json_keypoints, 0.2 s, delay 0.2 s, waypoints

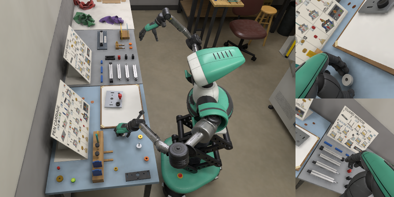R 404 -459 329, 0 1 -100, 100 0 0, 96, tips 15 -12 123, 21 106 124, 4 106 125, -13 107 122, -28 104 102. L 542 144 6, 0 0 -100, -94 35 0, 40, tips 15 -19 124, 24 -73 125, 6 -74 125, -10 -40 66, -22 -39 60. Base. Camera 455 1008 1286, -4 -68 -73, -100 -1 6
{"right": {"points": [404.3, -459.8, 448.9, 345.8, -459.0, 329.1, 461.8, -458.9, 328.6], "thumb": [15.0, -12.0, 123.1], "index": [21.1, 105.7, 124.2], "middle": [3.9, 106.3, 125.3], "ring": [-12.5, 106.7, 121.6], "little": [-28.1, 104.4, 102.2]}, "left": {"points": [542.0, 144.9, 126.4, 513.9, 154.8, 6.4, 569.8, 133.9, 6.5], "thumb": [15.0, -19.1, 124.1], "index": [23.7, -73.2, 125.4], "middle": [6.2, -74.2, 125.0], "ring": [-9.8, -40.3, 66.2], "little": [-21.5, -39.2, 59.9]}, "base": [0.0, 0.0, 0.000]}

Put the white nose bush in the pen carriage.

{"right": {"points": [404.6, -459.0, 449.6, 346.4, -458.9, 329.7, 462.4, -458.9, 329.5]}, "left": {"points": [543.1, 145.5, 127.1, 530.2, 149.8, 7.1, 555.2, 140.2, 7.1], "thumb": [15.0, -30.1, 124.1], "index": [23.6, -61.2, 125.4], "middle": [6.2, -63.2, 125.0], "ring": [-9.8, -40.5, 66.2], "little": [-21.3, -39.1, 59.9]}}
